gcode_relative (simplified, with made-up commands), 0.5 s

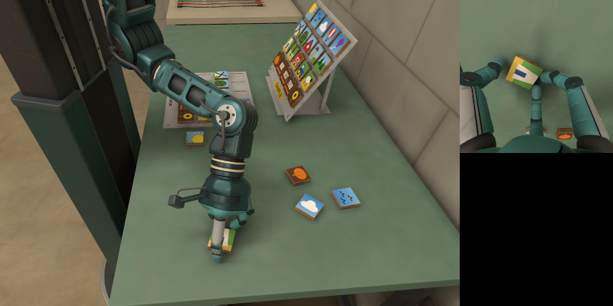R 265 -168 838, 0 0 -100, 1 100 0, 50, tips 0 -65 153, 15 8 152, -15 9 152. Base. Camera 338 -499 1378, -14 71 -69, 98 21 1

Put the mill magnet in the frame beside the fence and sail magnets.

G91 G1 X0.1 Y-0.4 Z-0.2 A0.0 B0.0 C0.0 S42.5
M100 (thumb) 0.0 11.8 0.7
